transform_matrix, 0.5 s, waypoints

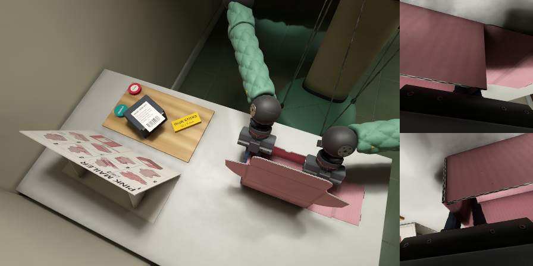R 807 -126 844, 50 10 -86, -16 99 2, 20. L 782 87 818, 46 7 -88, -15 99 0, 2. Base. Camera 1110 -48 1671, -34 -31 -89, -54 84 -9
right matrix: -0.852 -0.162 0.497 0.807 -0.130 0.987 0.097 -0.126 -0.506 0.018 -0.862 0.844; gripper: 0.020
left matrix: -0.874 -0.155 0.460 0.782 -0.136 0.988 0.075 0.087 -0.466 0.003 -0.885 0.818; gripper: 0.002
base: 0.000 0.000 0.000

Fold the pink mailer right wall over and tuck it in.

right matrix: -0.855 -0.158 0.494 0.807 -0.137 0.987 0.080 -0.127 -0.501 0.001 -0.866 0.816; gripper: 0.011
left matrix: -0.873 -0.157 0.462 0.780 -0.141 0.988 0.070 0.086 -0.467 -0.003 -0.884 0.810; gripper: 0.000
base: 0.000 0.001 0.000
